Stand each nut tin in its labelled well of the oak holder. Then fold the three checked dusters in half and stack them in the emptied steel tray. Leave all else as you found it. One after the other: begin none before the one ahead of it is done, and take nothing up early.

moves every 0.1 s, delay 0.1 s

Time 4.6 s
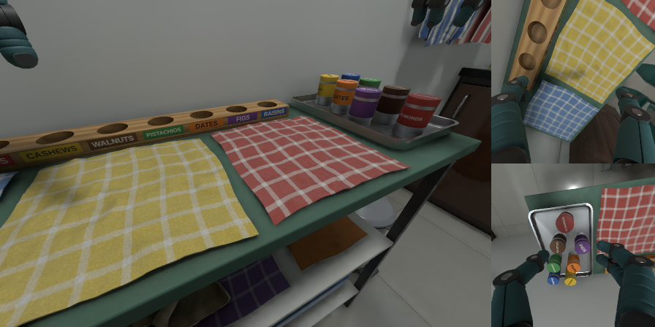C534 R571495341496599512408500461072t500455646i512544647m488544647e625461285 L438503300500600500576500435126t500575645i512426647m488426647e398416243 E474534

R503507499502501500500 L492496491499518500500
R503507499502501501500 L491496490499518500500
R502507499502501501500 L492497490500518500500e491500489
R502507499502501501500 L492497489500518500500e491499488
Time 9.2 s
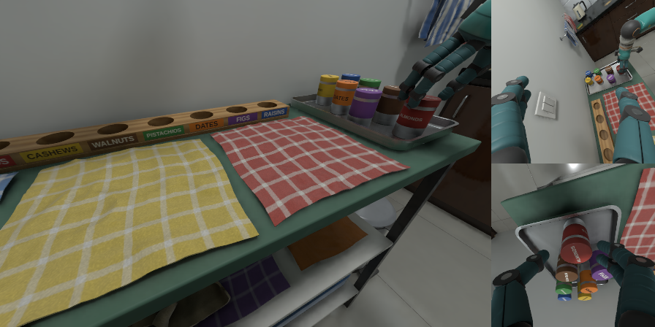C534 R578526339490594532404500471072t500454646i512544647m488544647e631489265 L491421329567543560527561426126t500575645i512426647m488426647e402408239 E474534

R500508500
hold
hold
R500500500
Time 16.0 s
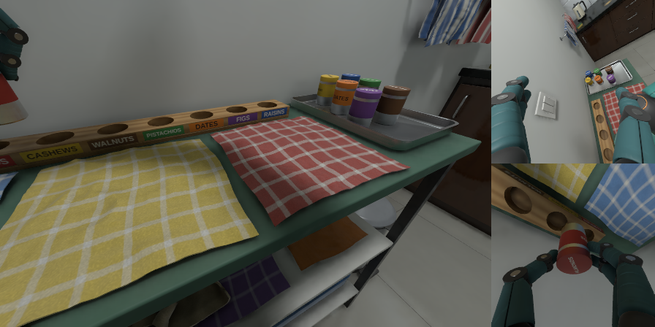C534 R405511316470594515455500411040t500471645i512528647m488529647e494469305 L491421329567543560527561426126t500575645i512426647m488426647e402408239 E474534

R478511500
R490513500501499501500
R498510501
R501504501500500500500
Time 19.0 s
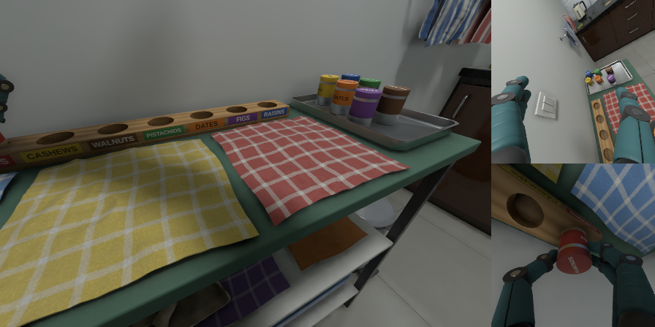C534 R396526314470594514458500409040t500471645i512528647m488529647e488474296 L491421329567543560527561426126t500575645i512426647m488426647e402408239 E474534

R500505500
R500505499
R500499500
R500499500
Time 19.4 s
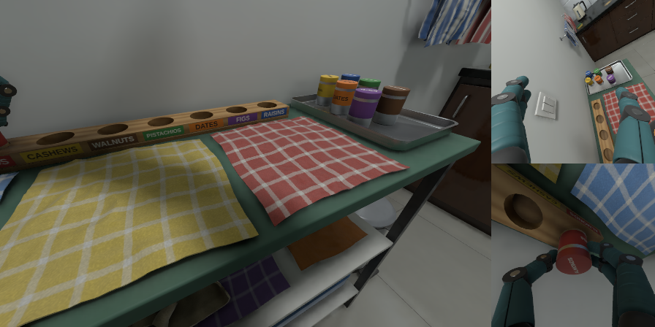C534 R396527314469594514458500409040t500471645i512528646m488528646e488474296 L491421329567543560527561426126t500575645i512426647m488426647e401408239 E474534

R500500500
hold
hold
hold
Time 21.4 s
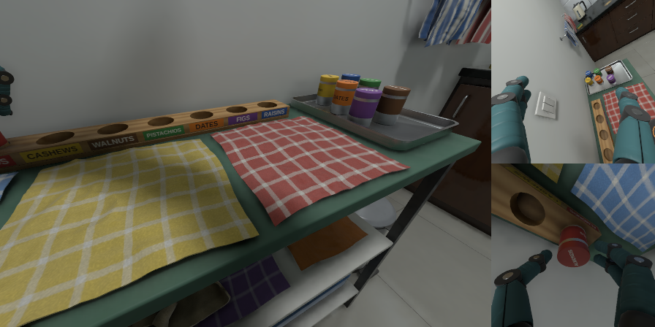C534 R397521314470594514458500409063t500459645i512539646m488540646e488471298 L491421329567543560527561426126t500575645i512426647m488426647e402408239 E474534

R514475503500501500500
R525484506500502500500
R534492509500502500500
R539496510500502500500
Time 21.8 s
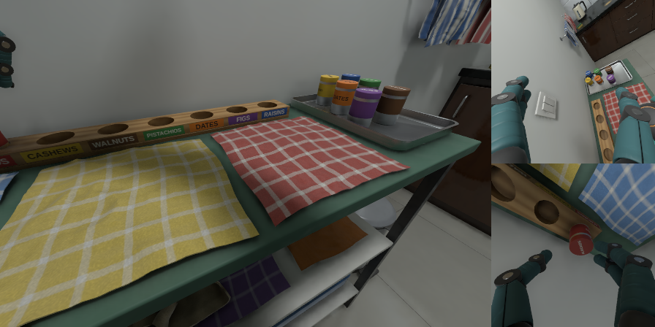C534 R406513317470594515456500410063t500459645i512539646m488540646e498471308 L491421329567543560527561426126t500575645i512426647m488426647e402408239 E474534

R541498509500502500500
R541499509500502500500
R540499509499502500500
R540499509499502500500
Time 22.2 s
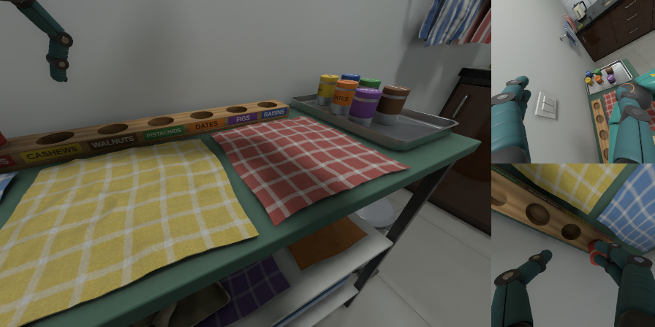C534 R425512321469594516453500412063t500459645i512539646m488540646e515475319 L491421329567543560527561426126t500575645i512426647m488426647e402408239 E474534

R540499509
R541499509500502499500
R541499510500502499500
R541499510500502500500
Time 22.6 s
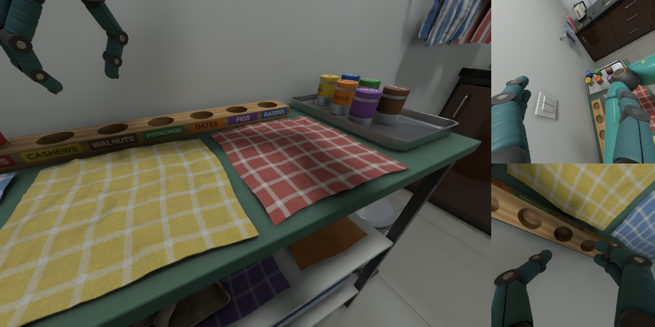C534 R443512325470594517450500413063t500459645i512539646m488540646e531477325 L491421329567543560527561426126t500575645i512426647m488426647e402408239 E474534

R540499509500502500500
R540499509500502499500
R540498509500502499500
R541498509499502500500
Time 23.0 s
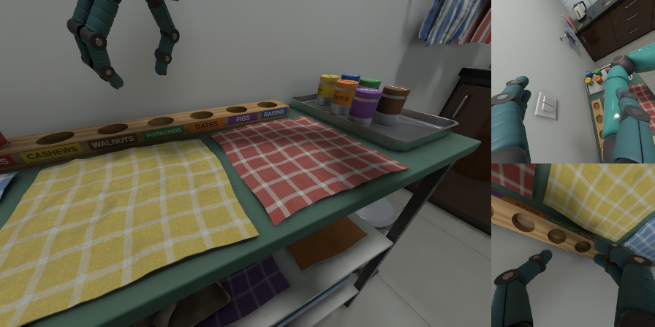C534 R460511329471594518448500415063t500459645i512539646m488540646e548478327 L491421329567543560527561426126t500575645i512426647m488426647e402408239 E474534

R541499510499502500500
R541499510500502500500
R541499510
R541500509500499499500
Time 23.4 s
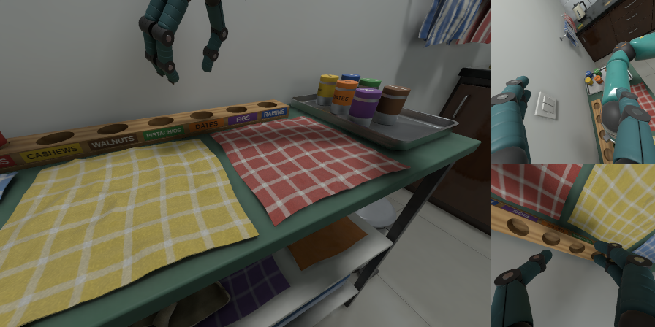C534 R478511333471594519445500416063t500459645i512539646m488540646e567477326 L491421329567543560527561426126t500575645i512426647m488426647e402408239 E474534

R541501509500497499500
R541501510500496500500
R540501510500496500500
R541501510500496500500
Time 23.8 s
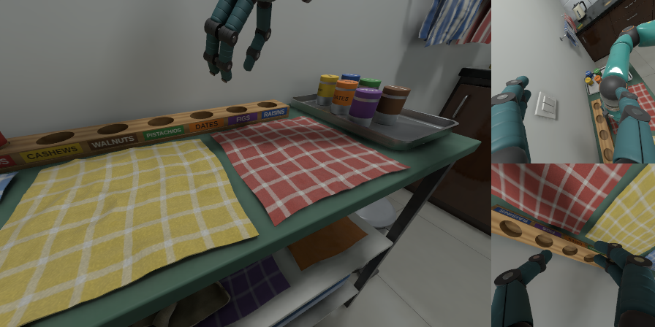C534 R496511337470594517450500413063t500459645i512540646m488540646e586474320 L491421329567543560527561426126t500575645i512426647m488426647e402408239 E474534

R541501510500496500500
R541501510500497500500
R541501510500497500500
R541501509500496500500
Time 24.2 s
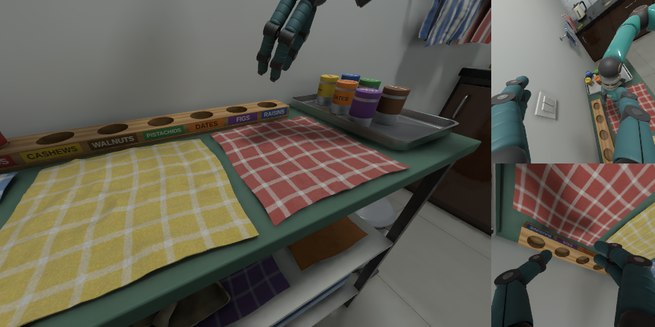C534 R514512341469594516455500411063t500459645i512540646m488540646e603467310 L491421329567543560527561426126t500575645i512426647m488426647e402408239 E474534

R541501509500496499500
R541502510500496499500
R541502510500496500500
R542501510500496500500
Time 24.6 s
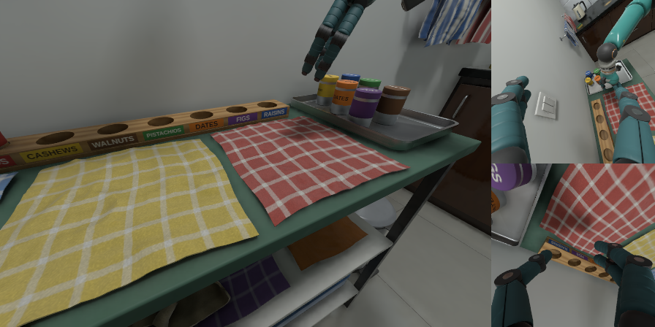C534 R532512345468594514460500408063t500459645i512540646m488540646e614454298 L491421329567543560527561426126t500575645i512426647m488426647e402408239 E474534

R541500509500496500500
R540501509500496500500
R540502509500496499500e495462482
R539503510501497499500e497476487
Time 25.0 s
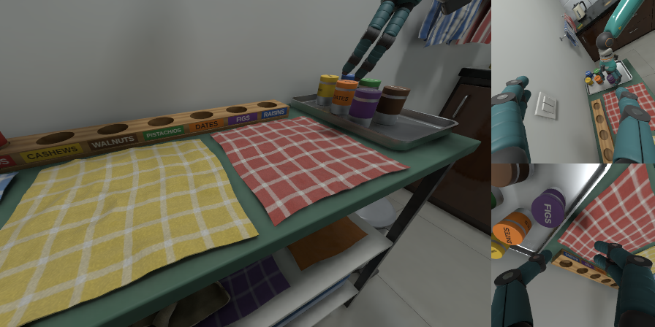C534 R552513350468594511466500406063t500459645i512540646m488540646e615434288 L491421329567543560527561426126t500575645i512426647m488426647e402408239 E474534

R532510508501497500500
R523519505
R512529502
R504530501
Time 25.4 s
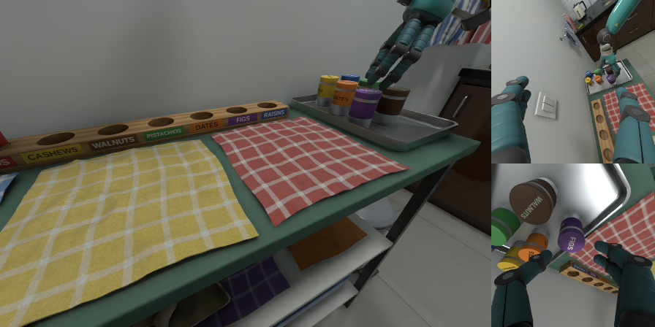C534 R566523348467594511468500405063t500459645i512540646m488540646e620434284 L496421325567543560527561426126t500575645i512426647m488426647e407408235 E474534

R501524500
R500515500
R500507500
hold
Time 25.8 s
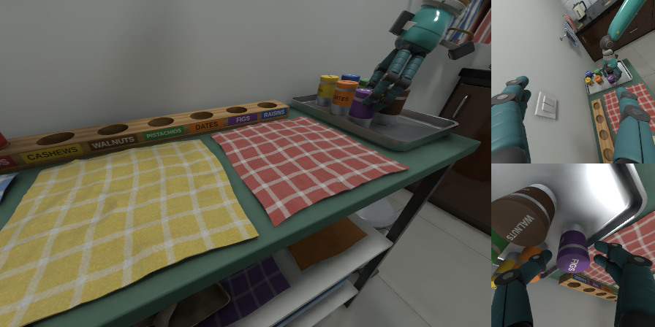C534 R566528348467594511468500405063t500459645i512540646m488540646e621439286 L496421325567543560527561426126t500575645i512426647m488426647e407408235 E474534

R500500500500499500500
hold
hold
R498501500t500504500i500496500m500496500
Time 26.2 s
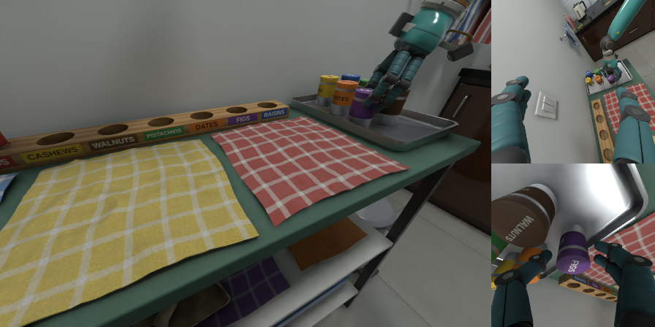C534 R566528348467594511469500405063t500459645i512539646m488540646e621439286 L496421325567543560527561426126t500575645i512426647m488426647e407408235 E474534

R497501501500501499500t500505500i500495500m500495500
R497501501t500505500i500495500m500495500
R499500501t500505500i500495500m500495500
Rt500505500i500495500m500495500
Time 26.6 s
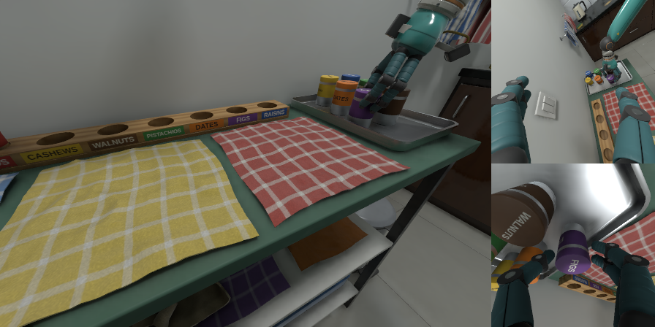C534 R565529348468594511468500405053t500464645i512534646m488535647e621440286 L496421325567543560527561426126t500575645i512426647m488426647e407408235 E474534

Rt500505500i500495500m500495500
Rt500505500i500495500m500495500
Rt500505500i500495500m500495500
Rt500501500i500495500m500495500
Rt500503499i500498499m500498499
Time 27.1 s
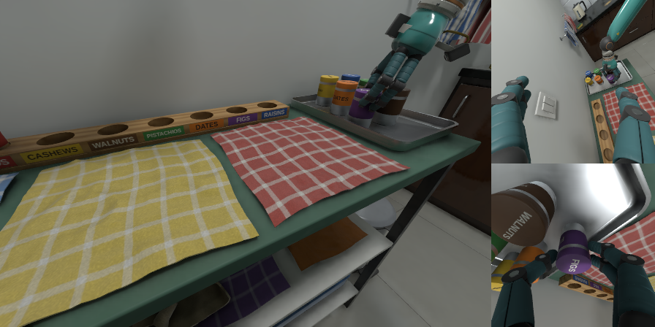C534 R565529348468594511468500405043t500468646i512528647m488529647e621440286 L496421325567543560527561426126t500575645i512426647m488426647e407408235 E474534

Rt500510497i500494498m500494498
Rt500517495i500490497m500490497
Rt500518495i500488497m500488497
Rm500487497
R500499500
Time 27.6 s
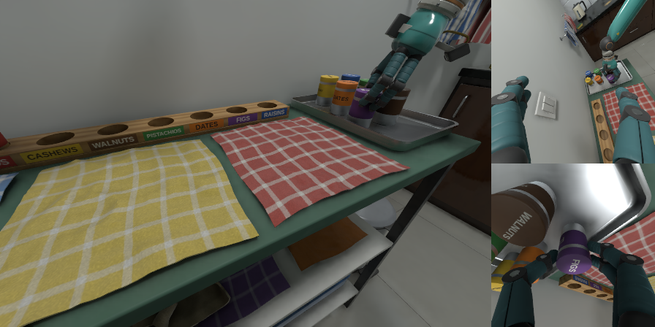C534 R565529348468594511468500405040t500471645i512528646m488529646e621440286 L496421325567543560527561426126t500575645i512426647m488426647e407408235 E474534

R500493500t500516496
R499486500499499500500
R499477500
R498472500
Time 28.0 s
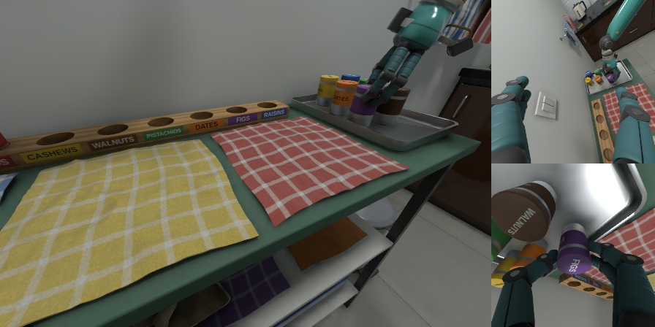C534 R565525348468594510469500405040t500471645i512528646m488529646e621437285 L496421325567543560527561426126t500575645i512426647m488426647e407408235 E474534

R491473499500500501500
R483479498
R474488498
R467496499500501500500
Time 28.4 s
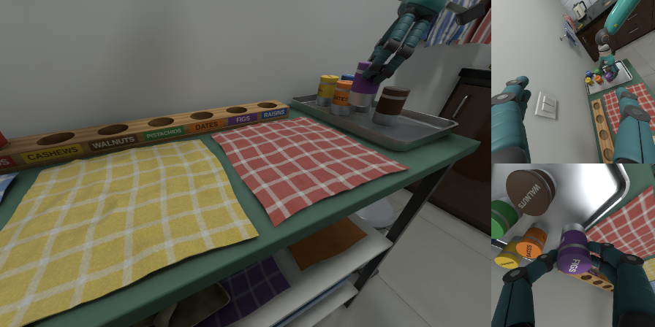C534 R560514348467594510469500405040t500471645i512528646m488529646e620436285 L496421325567543560527561426126t500575645i512426647m488426647e407408235 E474534

R464499498
R463499498500501500500
R462500498500501501500
R462500499500501501500
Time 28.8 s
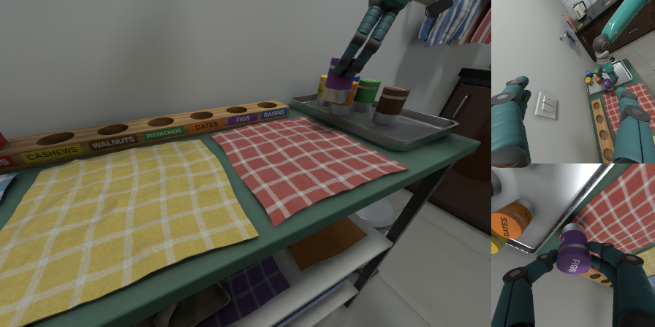C534 R544514347468594511468500405040t500471645i512528646m488529646e620455295 L496421325567543560527561426126t500575645i512426647m488426647e407408235 E474534

R462500498499501500500
R462500497500501500500
R462501497500501500500
R463500498500501500500
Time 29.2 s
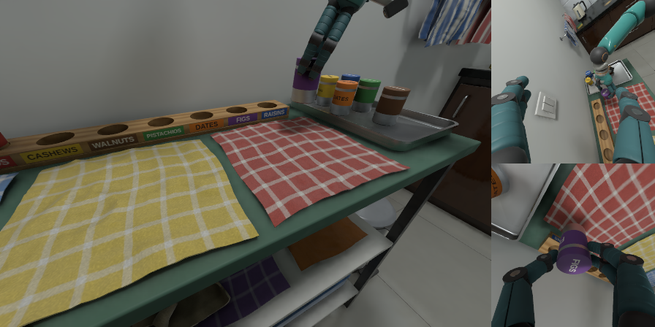C534 R527514346468594511466500406040t500471645i512528646m488529646e610468305 L496421325567543560527561426126t500575645i512426647m488426647e407408235 E474534

R463500499500501500500
R464500500500501500500
R466501505
R469502511500501501500
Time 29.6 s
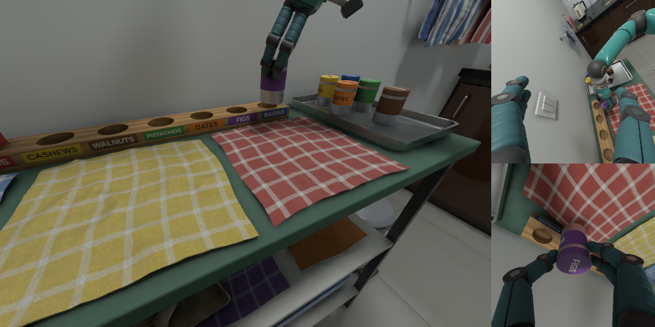C534 R511514346468594512465500406040t500471645i512528646m488529646e596475314 L496421325567543560527561426126t500575645i512426647m488426647e407408235 E474534

R473503518
R476504524500500500500
R481506523
R487510517
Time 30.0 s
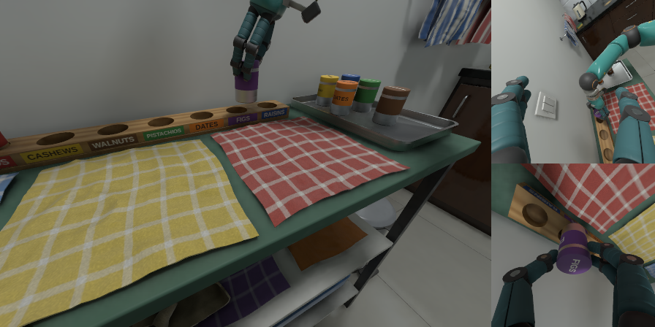C534 R500516355468594511464499407040t500471645i512528646m488529646e584478319 L496421325567543561527561426126t500575645i512426647m488426647e407408235 E474534

R493511509
R498510503
R500506500
hold
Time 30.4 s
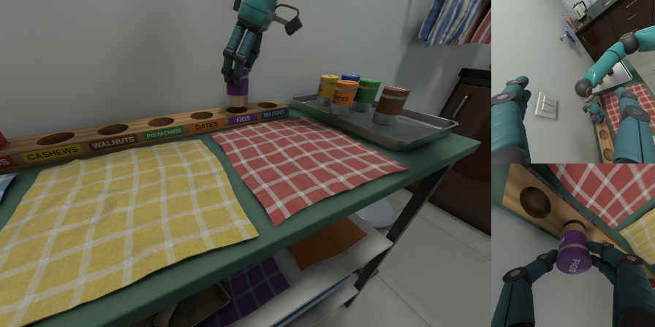C534 R497520358468594512464499407040t500471645i512528646m488529646e581480319 L496421325567543560527561426126t500575645i512426647m488426647e407408235 E474534

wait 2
R500500500
R499502499
R498504499501501499500
R499504499
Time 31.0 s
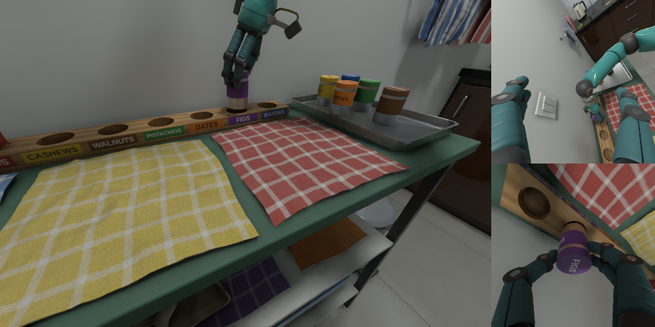C534 R497521358468594513464500407040t500471645i512528646m488529646e581481319 L496421325567543560527561426126t500575645i512426647m488426647e407408235 E474534

R500504500500500500500
R501505500
R500505500
R500505500
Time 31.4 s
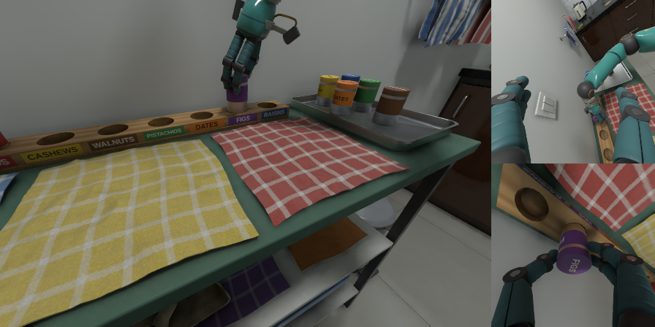C534 R497523358468594513464500407040t500471645i512528646m488529646e581481319 L496421325567543560527561426126t500575645i512426647m488426647e407408235 E474534

R500505500
R500505500
R500505500
R500505500
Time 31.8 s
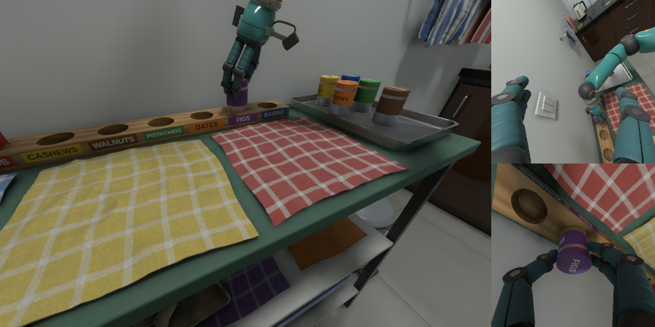C534 R497526358468594512464500407040t500471645i512528646m488529646e581483319 L496421325567543560527561426126t500575645i512426647m488426647e407408235 E474534

R500505500
R500505500
R500504500
R500504500
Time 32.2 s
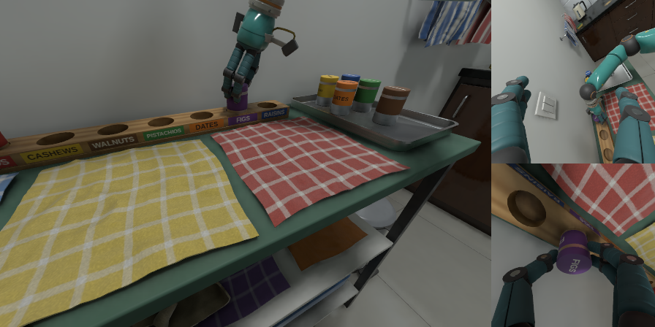C534 R496527358468594513464500407040t500471645i512528646m488529646e581483318 L496421325567543560527561426126t500575645i512426647m488426647e407408235 E474534

R501506500
R500500500
hold
R500500500
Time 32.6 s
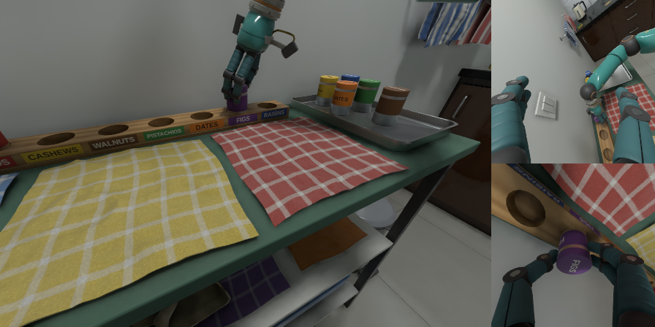C534 R496528358468594513464500407040t500471645i512528646m488529646e581484319 L496422325567543560527561426126t500575645i512426647m488426647e407408235 E474534

hold
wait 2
Rt500510497i500492498m500491498
Rt500502500i500498500m500498500
Rt500499500i500501500m500501500
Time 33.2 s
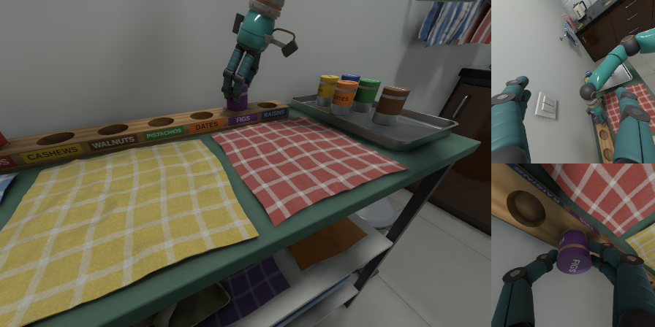C534 R496527358468594513464500407041t500471645i512528646m488529646e581483319 L496421325567543560527561426126t500575645i512426647m488426647e407408235 E474534

Rt500498500i500502500m500502500
Rt500497500i500504500m500503500
Rt500494500i500505500m500505500
Rt500491500i500509500m500510500
Rt500492500m500507500
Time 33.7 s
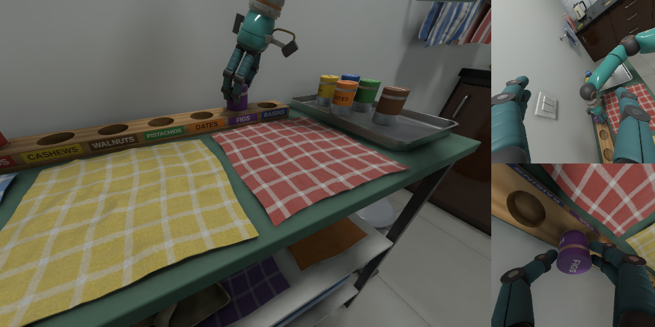C534 R497527358468594512464500407051t500466645i512533646m488534647e581483319 L496421325567543560527561426126t500575645i512426647m488426647e407408235 E474534

hold
hold
Rm500501500
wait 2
R500494500
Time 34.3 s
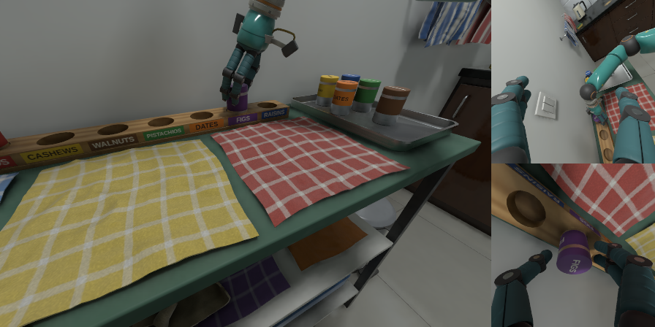C534 R497527358468594512464500407063t500459645i512539646m488540647e581483319 L496421325567543560527561426126t500575645i512426647m488426647e407408235 E474534

R500486500
R502476500
R505471500
R512475499500501500500
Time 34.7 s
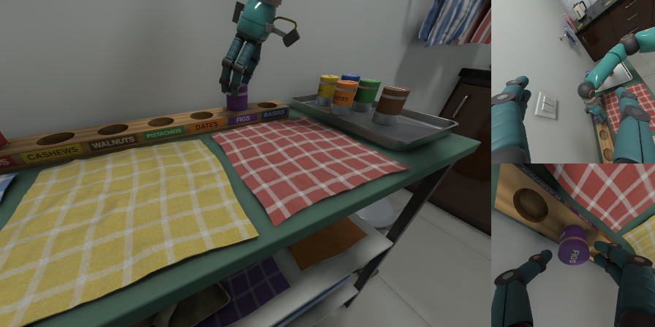C534 R497520358468594513464500407063t500459645i512539646m488540647e582479319 L496421325567543560527561426126t500575645i512426647m488426647e407408235 E474534

R521483499
R531492498500501500500
R537497498500502500500
R540500498
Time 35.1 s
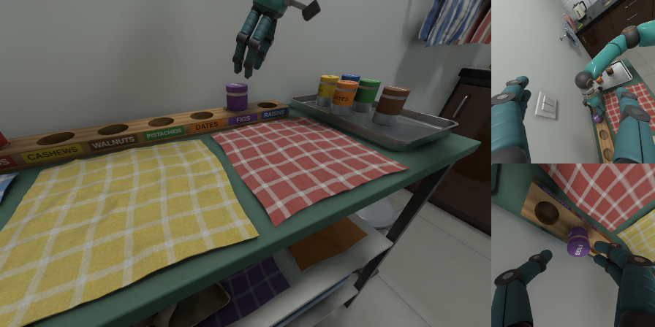C534 R508514357468594514462501407063t500459645i512539646m488540647e593475316 L496421325567543560527561426126t500575645i512426647m488426647e407408235 E474534

R539500499499501500500
R539500498499502500500
R539500498
R540499498500501500500
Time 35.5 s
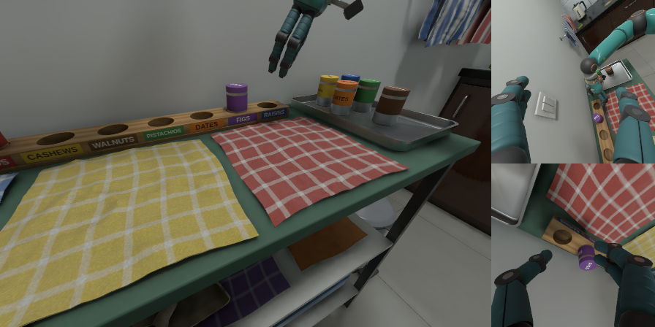C534 R525514357469594514459500409063t500459645i512539646m488540647e607470308 L496421325567543560527561426126t500575645i512426647m488426647e407408235 E474534

R540499499500502500500
R539500498
R539500498500501500500
R540500498500501500500
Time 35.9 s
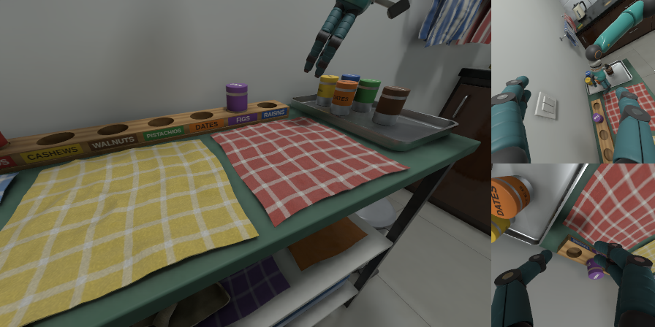C534 R542514356469594514458500409063t500459645i512539646m488540647e618460297 L496421325567543560527561426126t500575645i512426647m488426647e407408235 E474534

R540499498500502500500
R539499498
R538500498500501500500
R538500499500501500500e491451482
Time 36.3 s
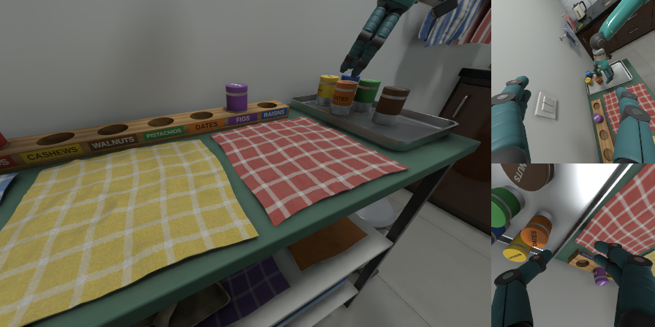C534 R559514355469594515456499410063t500459645i512539646m488540647e620439287 L496421325567543560527561426126t500575645i512426647m488426647e407408235 E474534

R539499499500502500500e492464484
R539500498500502500500e495476486
R537503498e498486489
R528511498500501499500e501496495
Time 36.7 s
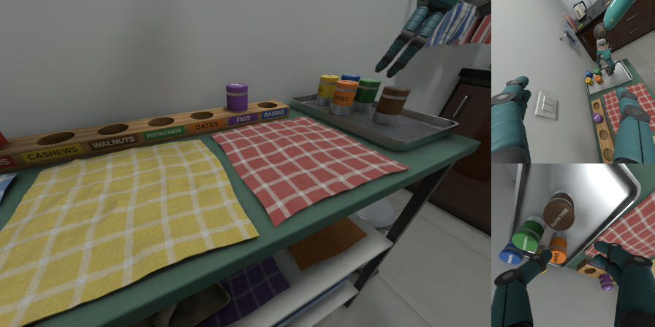C534 R578514354469594516453499412063t500459645i512539646m488540647e618427281 L496421325567543560527561426126t500575645i512426647m488426647e407408235 E474534

R519520499
R510527500
R504529500500500500500
R500523499
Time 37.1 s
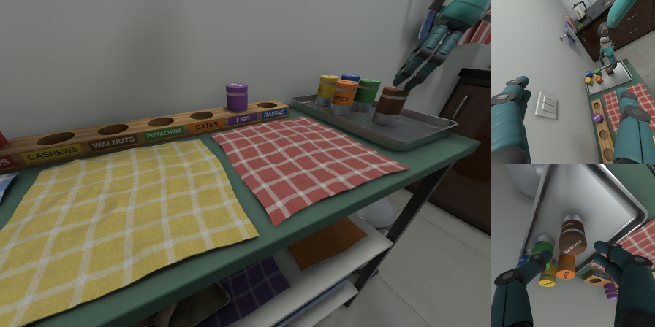C534 R584523354470594516452500412063t500459645i512539646m488540647e620431283 L496421325567543560527561426126t500575645i512426647m488426647e407408235 E474534

R500515499
R500507500
hold
hold
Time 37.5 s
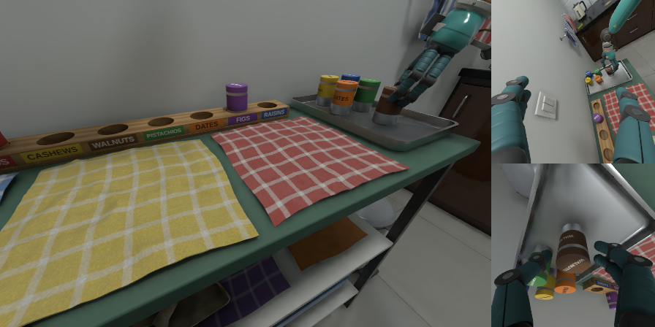C534 R584528354470594516453500412063t500459645i512539646m488540647e620434284 L496421325567543560527561426126t500575645i512426647m488426647e407408235 E474534

hold
R499501501t500505500i500495500m500495500
hold
R499501501t500505500i500495500m500495500
Rt500505500i500495500m500495500
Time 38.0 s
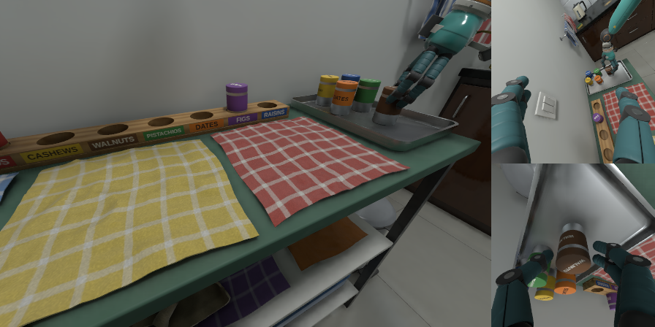C534 R583529354470594516452500412056t500463645i512536646m488536647e620435284 L496421325567543560527561426126t500575645i512426647m488426647e407408235 E474534

R500500500t500505500i500495500m500495500
Rt500505500i500495500m500495500
Rt500505500i500495500m500495500
Rt500505500i500495500m500495500
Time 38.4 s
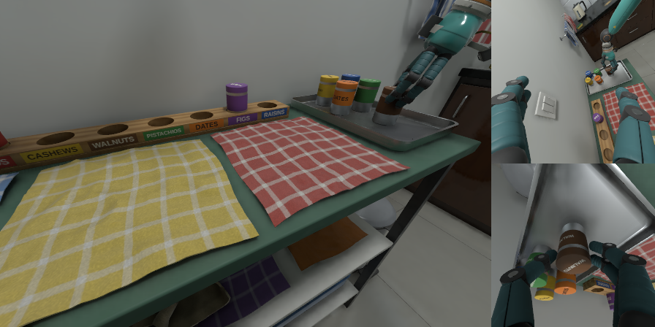C534 R583529354470594516452500412045t500468646i512530646m488531647e620435284 L496421325567543560527561426126t500575645i512426647m488426647e407408235 E474534

Rt500501500i500495500m500495500
Rt500506498i500497499m500496499
Rt500512497i500492498m500492498
Rt500518495i500489497m500488497
hold
Rt500517495i500487497m500487497
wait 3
Re503504499
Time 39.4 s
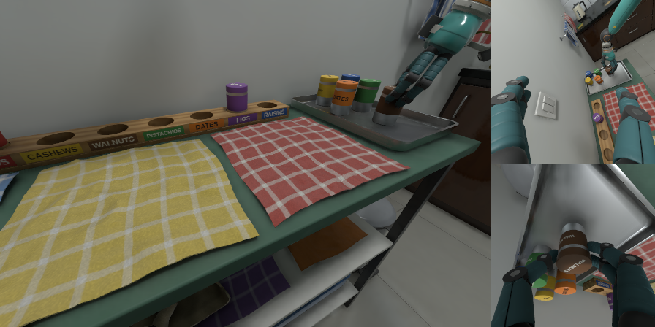C534 R583529354470594516452500412040t500471645i512528646m488529647e620435284 L496421325567543560527561426126t500575645i512426647m488426647e407408235 E474534

R500498500
R500492500
R500484499
R498474500
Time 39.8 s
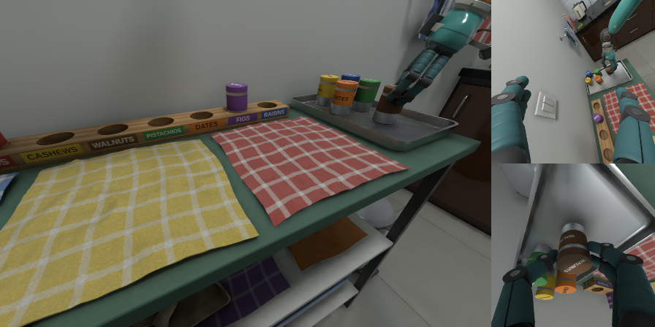C534 R583527354470594516452500412040t500471645i512528646m488529647e621433283 L496421325567543560527561426126t500575645i512426647m488426647e407408235 E474534

R495470499
R489474496
R481481494
R472490493500499500500e500499499
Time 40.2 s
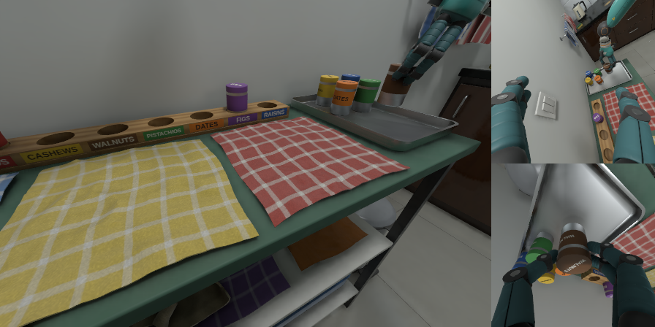C534 R580515353470594516452500412040t500471645i512528646m488529647e619427280 L496421325567543560527561426126t500575645i512426647m488426647e407408235 E474534

R465497491
R462499490500499501500
R463500490
R462500490500499500500
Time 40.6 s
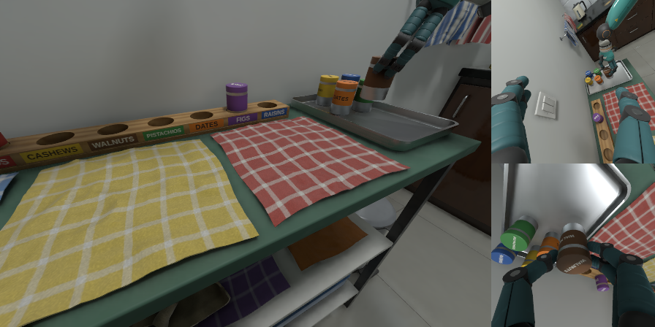C534 R563514348470594516454500411040t500471645i512528646m488529647e619430282 L496421325567543560527561426126t500575645i512426647m488426647e407408235 E474534

R461501489499498500500
R462500489
R463500490
R463500490
